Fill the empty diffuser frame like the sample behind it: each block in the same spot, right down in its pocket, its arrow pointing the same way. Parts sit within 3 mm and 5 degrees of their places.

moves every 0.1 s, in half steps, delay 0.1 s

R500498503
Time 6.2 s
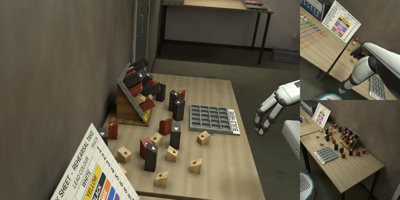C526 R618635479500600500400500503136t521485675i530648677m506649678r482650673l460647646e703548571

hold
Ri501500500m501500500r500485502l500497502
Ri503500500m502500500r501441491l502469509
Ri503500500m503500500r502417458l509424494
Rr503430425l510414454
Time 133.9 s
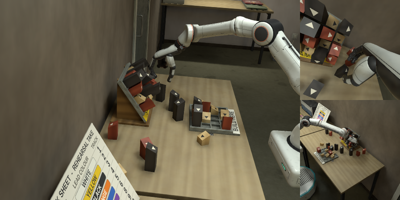C526 R525671669500600500408501540065t521523677i534610678m509610677r486557594l470555584e626581587

hold
R503496497
hold
hold
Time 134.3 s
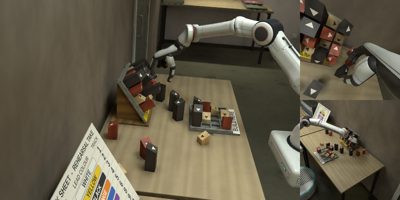C526 R525671669500600500408501540065t521523677i534610678m509610677r486557594l470555584e626581587

hold
R503510497t500503500i500498501m500498501
R504524499501502501500t500505500i500496501m500496501
R504540499t500505500i500495500m500495500
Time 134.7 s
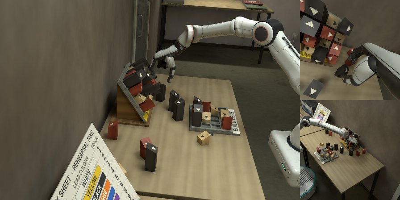C526 R525671669500600500408501540064t521524677i534610678m509609678r486557594l470555584e626581587

R503546497t500505500i500493500m500494500
R503540497t500504500i500493500m500494500
R501524499t500504500i500494500m500495500
R501508499t500504500i500493500m500494500
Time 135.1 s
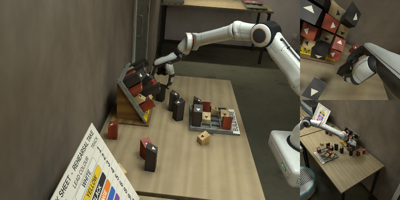C526 R525681669500600500409500541050t521530677i534602679m509602678r486557594l470555584e625583588

Rt500505500i500493500m500495500
Rt500505500i500493500m500495500
Rt500505500i500493500m500494500
Rt500500499i500498500m500495500
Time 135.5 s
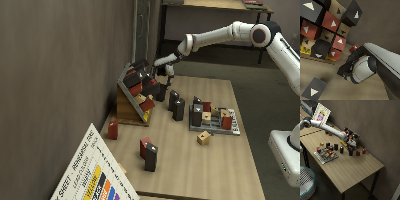C526 R525682669500600500409500541039t521535677i534594679m509595678r486557594l470555584e624584588

Rt500503499i500496499m500499499
Rt501517496i499491497m500495497r500500498l500500498
Rt503532492i498485495m499489495r500500496l501500496
R503494497t504540487i497481493m499484493r500500496l501501496
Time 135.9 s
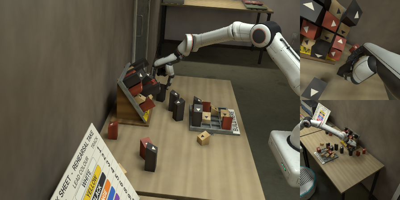C526 R525682669500600500409500541035t520536676i534591678m509593677r486557593l470555583e624584588

R504480496m499483493r500500496l501501496
R510462493t505538487i497480493r500500496l501501496
R532446481500494500500r500501496
R558438468500488500500r500501496l500501497
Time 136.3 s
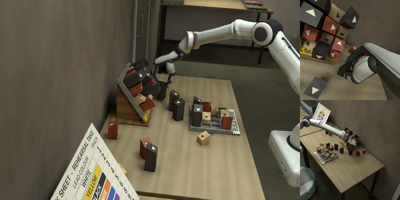C526 R527678669500600500409500541033t520537676i534592678m509593677r486557587l470557578e626582587

R574438459500484500500r500501496l500501497
R581446452500482500500
R583454451499482499500r500501497l500501497
R585458451497482497500
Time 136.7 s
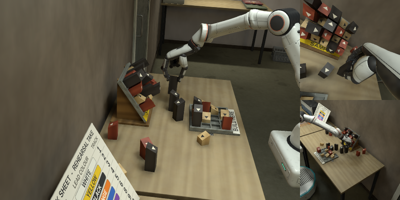C526 R543666660499600502405498530033t520537676i534591678m509593677r486558583l470558575e637568579

R585460451497482497500r499502498l500501498
R585464451497482497500
R585470451497482497500
R578480455496484498500r500502498
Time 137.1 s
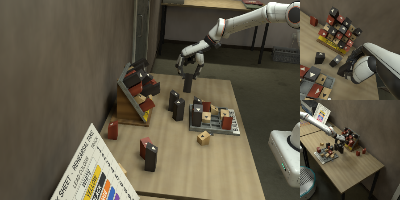C526 R559658652499600502402499519033t520537676i534591678m509593677r486559581l469559572e649558569

R555494468496488498500
R532504481496492496500
R513506491
hold
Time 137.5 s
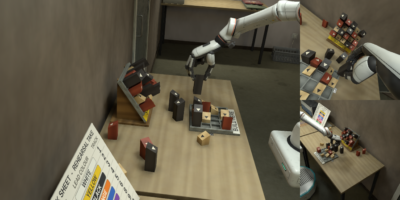C526 R571657645499600501400499509033t520537676i534591678m509593677r486561579l469559572e656554564

hold
R501498499
hold
hold
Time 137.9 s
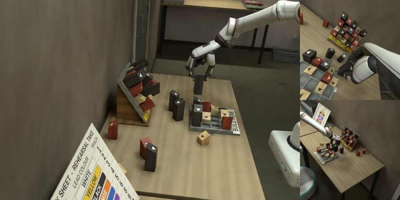C526 R572657645500600500400500509033t520537676i534591678m509593677r486561579l469559572e655554564

R500516497500502500500
R499544499499506499500t506538487i496479493
R499568499500508497500
R497574500
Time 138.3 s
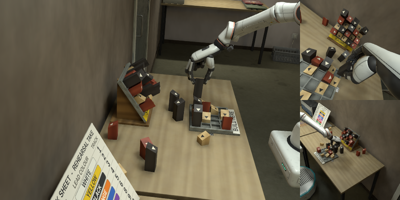C526 R571664645501600499401501512033t521537676i534592678m509593677r486561579l469559572e654555565

R500560497500500500500
R501542499
R501522499
R500512497
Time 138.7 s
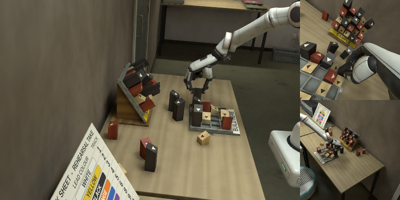C526 R571675645502600499401502513033t521537676i533592678m509593677r486561579l469559572e651557570

R500506497
R501506499
R501506499
R501506499
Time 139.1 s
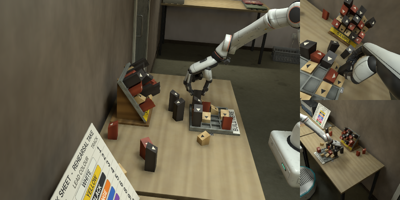C526 R571678645502600499401502513033t521537676i533592678m509593677r486561579l469559572e651558571

R500506497
R501506499
R501508499
R501508499
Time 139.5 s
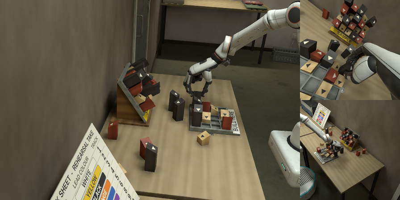C526 R571680645502600499401502513033t521537676i533592678m509593677r486561579l469559572e650558572

R501508499
R501510499
hold
hold
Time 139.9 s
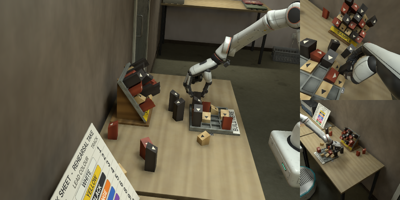C526 R571680645502600500401502513033t521537676i533592678m509592677r486561579l469559572e650559572

hold
hold
R501502499t502520495i499489497m500492497
R503504497t499500500i500499500m500499500
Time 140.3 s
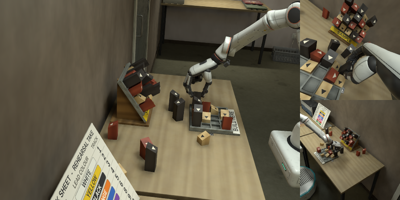C526 R571680645502600500401502513033t521537676i533592678m509592677r486561579l469559572e650559572

Rt500499500i500501500m500501500
Rt500499500i500502500m500501500
Rt501499500i500502500m500502500
R503494497t500498500i500502500m500502500
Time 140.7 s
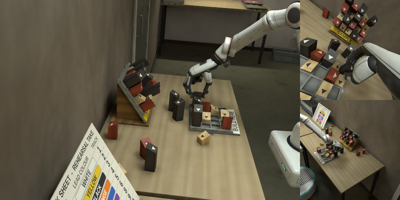C526 R571681645502600500401502513038t521535677i534594678m509594678r486561579l469559572e650559572

R503474497t500493500i500510500m500509500r500498505l501498505
R501452499t500488500i500514500m500514500l500498504
R499436496t500490500i500512500m500512500r500496506l501498508
R492430486500502500500t500495500r500498507l500499505
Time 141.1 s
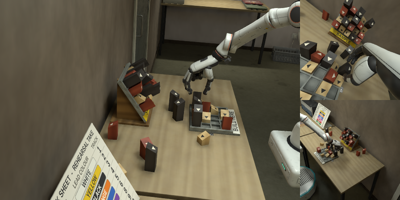C526 R571674644502600500401502513059t521526677i534606679m509606678r486559584l469557576e651557570

R476440457500506500500r500499506
R459454429500508500500r500500506l500500502
R450470413500508500500r500500503l501500502
R447478410500510500500r500500503l501500502
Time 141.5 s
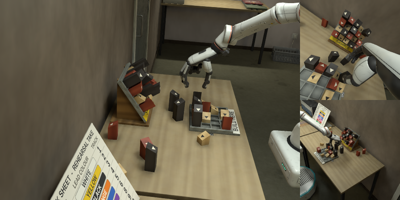C526 R565663634501600500402501518065t521523677i534609679m509610678r486557592l469556581e654553560

R444484407500510500500l501500502
R444488407500508500500l500500502
R444490407499510501500l500499502
R447492407499510501500
